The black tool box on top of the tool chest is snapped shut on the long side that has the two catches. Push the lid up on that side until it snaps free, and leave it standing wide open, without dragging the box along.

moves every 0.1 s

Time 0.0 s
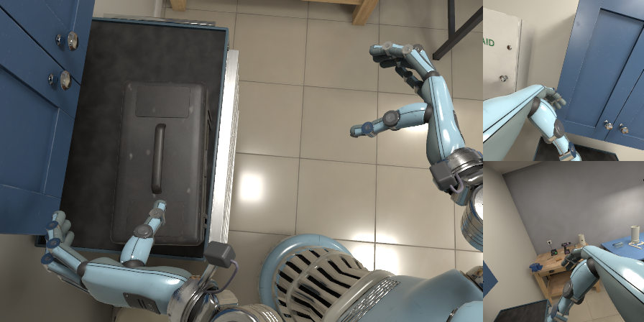C578 R554646308423560522532505595108t516523626i525655627m507655627r489656622l472656603e644621290 L461637260489560579599499514108t516477626i525345627m507345627r489344622l472344603e474629165

hold
Rt500499500i500501500
Rt500496499i500505497m500503498r500502499
Rt500491497i500510494m500508496r500506497l500503498
Rt500489495i500512492m500512493r500511494l500507493
Rt500491494i500510494m500512493r500512492
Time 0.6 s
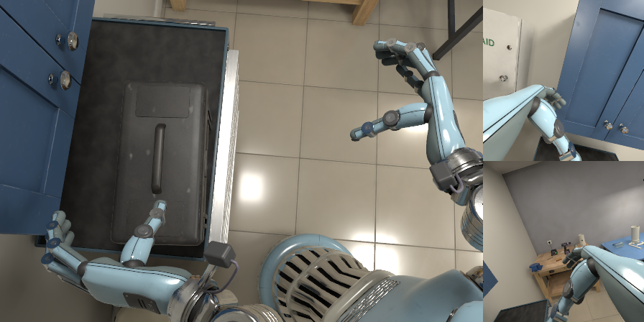C578 R554646308423560522532505595108t516516624i525665622m507663623r489662619l472658601e644621290 L461637260489560579599499514108t516477626i525345627m507345627r489344622l472344603e474629165

Ri500505496r500509494l500506493
Rt500497497m500503497l500506493
hold
Ri501499502m500499502r499499502
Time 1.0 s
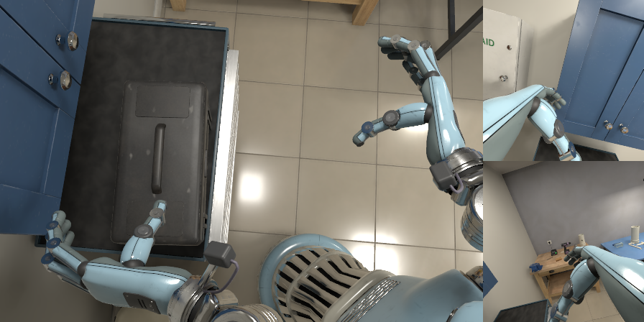C578 R554646308423560523532505595108t516509619i525670618m507670618r488671613l472666592e644621290 L461637260489560579599499514108t516477626i525345627m507345627r489344622l472344603e474629165

Ri502510494m499497506r496504499
Ri501511492m499497505r495507497
Ri501511492m499500503r497507496
Ri501510491m500503501r498506497
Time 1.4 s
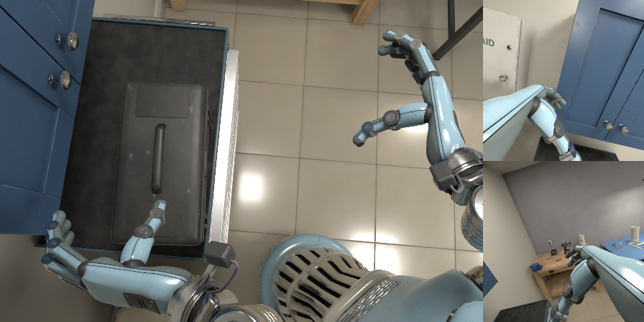C578 R554646308423560523532505595108t516509619i527681611m506668623r484677611l472667591e644621290 L461637260489560579599499514108t516477626i525345627m507345627r489344622l472344603e474629165

Ri501510491m500504500r499505498
Ri501510490m500505499r499504498
Ri501507493m500505499r499504498
Ri501505495m500504500r499504498
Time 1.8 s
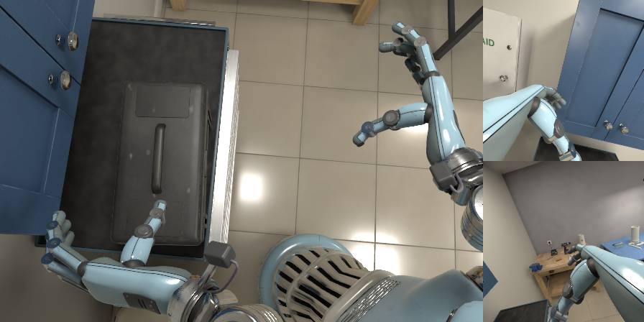C578 R554646308423560523532505595108t516509619i528693599m506674623r483683608l472667590e644621290 L461637260489560579599499514108t516477626i525345627m507345627r489344622l472344603e474629165

Ri500504496m500504500r500504498
Ri500503496m500504499r500504498
Ri500503497m500505499r500504497
Ri500503498m500505499r500504497
Ri500502498m500504499r500504497
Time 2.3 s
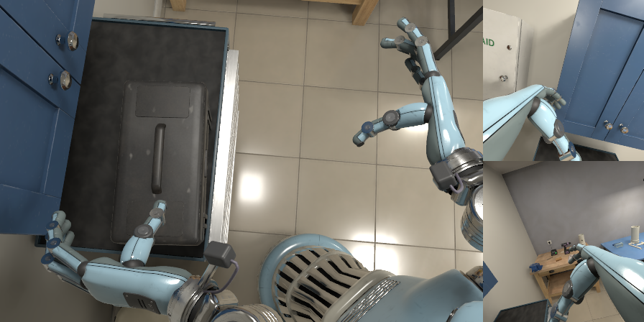C578 R554646308423560522532505595108t516509619i528699593m506682622r483690604l472667590e644621290 L461637260489560579599499514108t516477626i525345627m507345627r489344622l472344603e474629165

R505504505499498502500i500503496m500504499 L499505498500501499500
R513510513497495504500i501503495r499503498 L498514494499503497500
R522517521494491507500r499503498 L497523490499506495500
R530521527492489510500i500502498r499503497 L495529488499508494500
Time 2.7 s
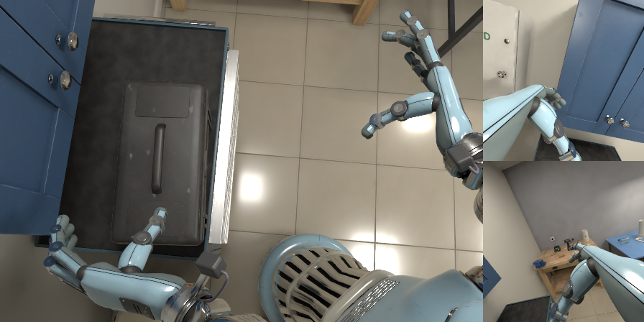C578 R558650313418556514524511596108t516509619i529703589m506686621r482695601l472667590e657630290 L460643258495561579599495510108t516477626i525345627m507345627r489344622l472344603e474632159

R532525531492488511500i500501499r500503497 L494533486498509493500
R531528532492488510500i500501499r500503497 L494535484498509492500
R528529533492488510500r500503498 L493536484499509492500
R526530532491487511500r500503498 L492535485500509493500
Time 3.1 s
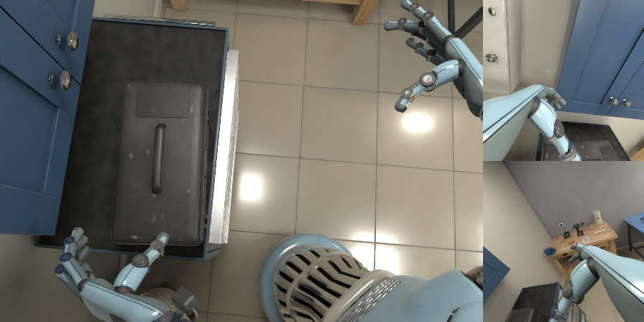C578 R570661326410543491502526597108t516509619i529704587m506686621r482699597l472667590e681654280 L458658252513562577599484496108t516477626i525345627m507345627r489344622l472344603e479639142

R522533533491487511500r500502498 L493535485500510493500
R517537534492487510500 L494536484501510494500
R506541533494487509500 L495536484501510494500
R494543531495488507500e491508517 L495536485501510494500
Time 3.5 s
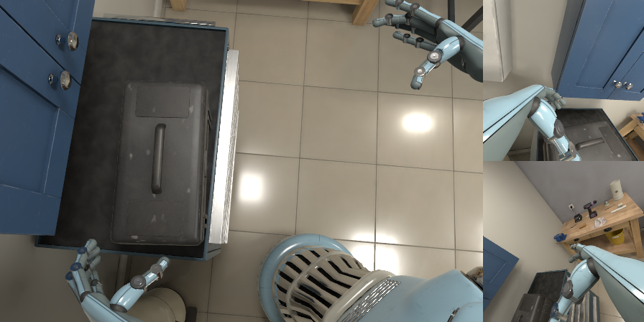C578 R576676338410526466477536590108t516509619i529704587m506686621r482701595l472667590e686664274 L457674245531559575595475480108t516477626i525345627m507345627r489344622l472344603e488642129

R484541526497490505500 L496534486502509495500
R476537519499493503500 L497532487502507496500
R472533512500495501500 L498530487502506497500
R470530507501497499500 L499529488502506497500
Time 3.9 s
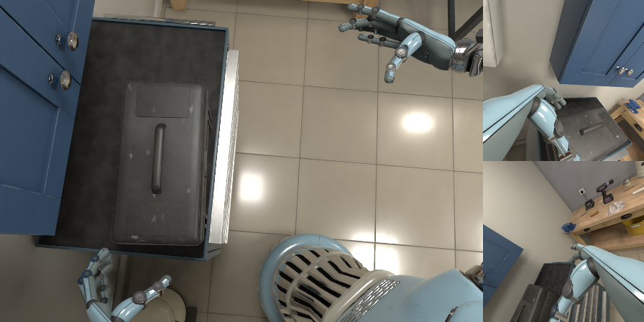C578 R567692345414519453462537585108t516509619i529704587m506686621r482701595l472667590e678666286 L457688239544554572590470468108t516477626i525345627m507345627r489344622l472344603e494643123

R469527506503498499500 L501528489502506497500e504503495
R466527504503498499500e478512526 L502530489502506497500
R462530502503499499500e476518526 L503533488502505498500e500500500
R460531500504499500500e473514526 L504535488502504498500e498501501
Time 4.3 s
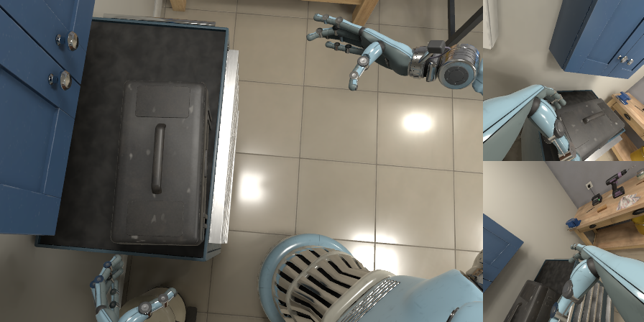C578 R551705346416522451459534585108t516509619i529704587m506686621r482701595l472667590e668672297 L458701235552549570585468459108t516477626i525345627m507345627r489344622l472344603e495644122

R462528498504499501500e474515522 L505533490501503498500
R464527497504500501500e476532516 L506531491501503499500
R463530496504500502500e475555508 L508533491501502499500e491500508
R462533497504501504500e471569500 L509535491501501500500e488498512
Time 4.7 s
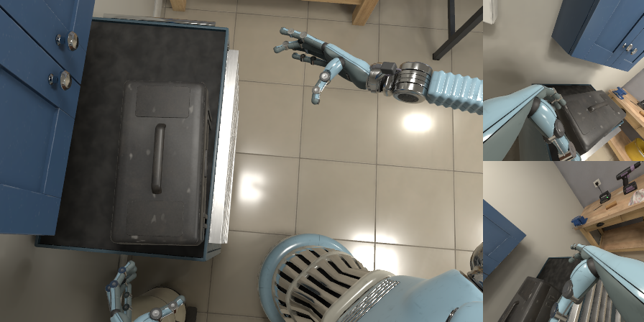C578 R534718344416522450456527586108t516509619i529704587m506686621r482701595l472667590e657687304 L461715230556546569583468455108t516477626i525345627m507345627r489344622l472344603e493644123

R462537497504502505500e467572492 L510537492e485502513
R463539497505503507500e464567486 L510536492500500499500
R464540496505503509500e462560481 L511536492501499499500
R466544495505503511500 L512536492
